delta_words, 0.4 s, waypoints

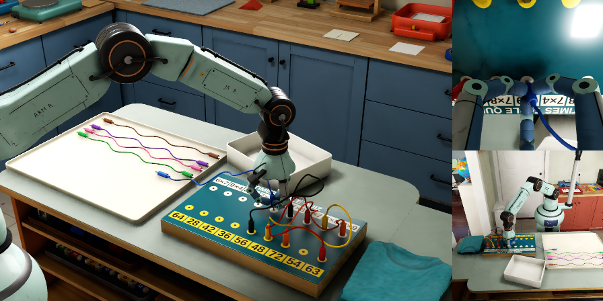R 96 812 1182, 1 100 1, -43 0 90, 9, tips 0 -9 133, 13 7 133, -12 6 132. Base. Camera 1669, -1 49 87, 100 2 0

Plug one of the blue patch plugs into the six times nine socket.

R right 1 down 3 near 2 tipaway 0 close 9t500507495i489494493m511495493 B500500500
